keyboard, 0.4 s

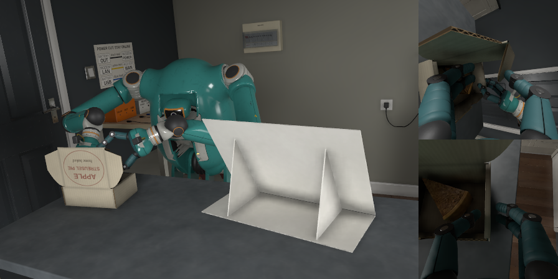R -474 417 1178, -15 79 -60, -97 0 24, 25, tips 0 -22 146, 12 21 147, -12 20 146. L -346 319 1084, -94 31 -14, -34 -89 32, 52, tips 0 37 146, 12 -32 147, -12 -31 147. Base. Camera 471, -2 26 97, 100 9 0

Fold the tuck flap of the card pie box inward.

L> d40 r18 w4 k9 e2 l8 x3 index 0 -3 0 middle 0 -5 0
